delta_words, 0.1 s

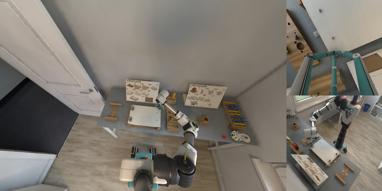R 195 1049 537, -1 100 0, -47 -1 88, 4, tips 0 -8 199, 7 4 199, -7 4 199. Base. Camera 1984, 0 82 57, 100 0 0

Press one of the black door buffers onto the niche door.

R down 10 tipaway 0 open 1t500500500i500500500m500500500 B500500500
